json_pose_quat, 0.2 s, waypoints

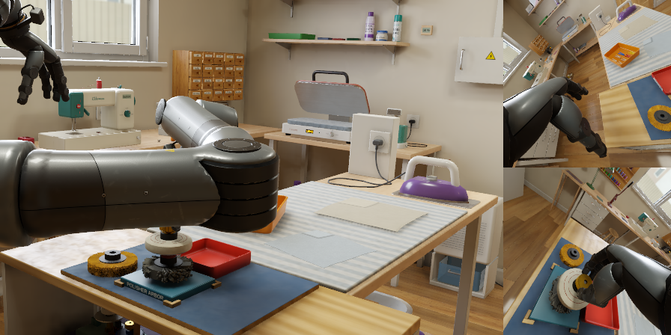R 580 -228 980, 0 0 -100, 50 86 0, 27, tips 17 25 123, 26 69 124, 6 68 124, -13 42 57. L 615 74 1193, 0 0 -100, -100 0 0, 96, tips 17 13 122, 29 -106 123, 6 -107 125, -18 -107 121. Camera -351 -669 1291, 94 29 -19, 30 -95 4
{"right": {"position": [0.580, -0.228, 0.980], "rotation": [0.001, -0.261, -0.965, 0.002], "gripper": 0.027, "thumb": [0.017, 0.025, 0.123], "index": [0.026, 0.069, 0.124], "middle": [0.006, 0.068, 0.124], "ring": [-0.013, 0.042, 0.057]}, "left": {"position": [0.615, 0.074, 1.193], "rotation": [0.000, 0.707, -0.707, 0.000], "gripper": 0.096, "thumb": [0.017, 0.013, 0.122], "index": [0.029, -0.106, 0.123], "middle": [0.006, -0.107, 0.125], "ring": [-0.018, -0.107, 0.121]}}

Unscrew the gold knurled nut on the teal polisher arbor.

{"right": {"position": [0.580, -0.228, 0.981], "rotation": [0.005, -0.037, -0.999, 0.001], "gripper": 0.012, "thumb": [0.019, 0.052, 0.114], "index": [0.025, 0.056, 0.121], "middle": [0.006, 0.054, 0.119], "ring": [-0.013, 0.041, 0.057]}, "left": {"position": [0.616, 0.074, 1.193]}}
